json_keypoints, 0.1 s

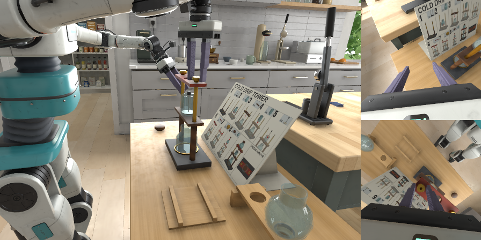R 512 -136 328, 0 0 -100, -53 85 0, 37. L 581 194 212, 54 -30 -79, -49 -87 0, 80. Base. Camera 245 -810 448, 29 89 -35, 95 -30 3
{"right": {"points": [512.5, -135.7, 448.2, 527.5, -159.9, 328.2, 497.5, -111.6, 328.2]}, "left": {"points": [516.1, 230.4, 306.0, 556.0, 150.5, 211.6, 605.3, 237.6, 211.7]}, "base": [0.0, 0.0, 0.000]}

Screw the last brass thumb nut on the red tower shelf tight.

{"right": {"points": [512.2, -135.0, 448.2, 522.4, -151.6, 328.4, 503.0, -120.2, 328.0]}, "left": {"points": [516.2, 230.4, 306.1, 556.0, 150.5, 211.7, 605.3, 237.6, 211.8]}, "base": [-0.1, 0.0, 0.000]}
